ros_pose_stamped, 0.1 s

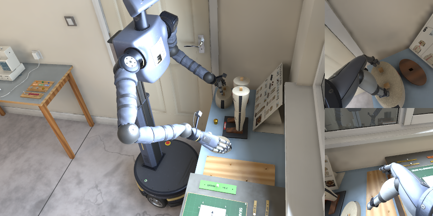R 500 -171 292, 17 62 -76, 97 -26 0, 96, tips 15 -14 123, 21 107 124, 4 108 125, -12 108 121, -28 102 103. L 319 443 108, 33 6 -94, 18 -98 0, 85, tips 15 4 125, 23 -97 125, 6 -97 125, -10 -40 66, -22 -39 59. Base. Camera 831 -1106 1477, -42 61 -68, 88 44 -15
right_pose: {position: {x: 0.4996, y: -0.1705, z: 0.2925}, orientation: {x: -0.746, y: -0.571, z: -0.273, w: 0.208}}
right_gripper: {position: 0.0960}
right_thumb: {thumb_x: 0.0150, thumb_y: -0.0135, thumb_z: 0.1226}
right_index: {index_x: 0.0210, index_y: 0.1074, index_z: 0.1236}
right_middle: {middle_x: 0.0036, middle_y: 0.1076, middle_z: 0.1251}
right_ring: {ring_x: -0.0124, ring_y: 0.1078, ring_z: 0.1211}
right_little: {little_x: -0.0277, little_y: 0.1023, little_z: 0.1033}
left_pose: {position: {x: 0.3193, y: 0.4430, z: 0.1079}, orientation: {x: -0.981, y: -0.090, z: -0.171, w: 0.018}}
left_gripper: {position: 0.0854}
left_thumb: {thumb_x: 0.0150, thumb_y: 0.0035, thumb_z: 0.1245}
left_index: {index_x: 0.0233, index_y: -0.0971, index_z: 0.1253}
left_middle: {middle_x: 0.0062, middle_y: -0.0966, middle_z: 0.1254}
left_ring: {ring_x: -0.0097, ring_y: -0.0405, ring_z: 0.0664}
left_little: {little_x: -0.0215, little_y: -0.0386, little_z: 0.0594}
base: {forward: 0.0000, left: 0.0000, turn_left: 0.000}

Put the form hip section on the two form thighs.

right_pose: {position: {x: 0.4995, y: -0.1705, z: 0.2926}, orientation: {x: -0.746, y: -0.570, z: -0.273, w: 0.209}}
right_thumb: {thumb_x: 0.0154, thumb_y: -0.0132, thumb_z: 0.1226}
right_index: {index_x: 0.0207, index_y: 0.1075, index_z: 0.1235}
right_middle: {middle_x: 0.0037, middle_y: 0.1077, middle_z: 0.1252}
right_ring: {ring_x: -0.0124, ring_y: 0.1074, ring_z: 0.1210}
right_little: {little_x: -0.0285, little_y: 0.1054, little_z: 0.1014}
left_pose: {position: {x: 0.3244, y: 0.4430, z: 0.0939}, orientation: {x: -0.981, y: -0.089, z: -0.171, w: 0.017}}
left_gripper: {position: 0.0666}
left_thumb: {thumb_x: 0.0150, thumb_y: -0.0075, thumb_z: 0.1245}
left_index: {index_x: 0.0233, index_y: -0.0851, index_z: 0.1253}
left_middle: {middle_x: 0.0062, middle_y: -0.0846, middle_z: 0.1254}
left_ring: {ring_x: -0.0097, ring_y: -0.0405, ring_z: 0.0665}
left_little: {little_x: -0.0212, little_y: -0.0391, little_z: 0.0592}
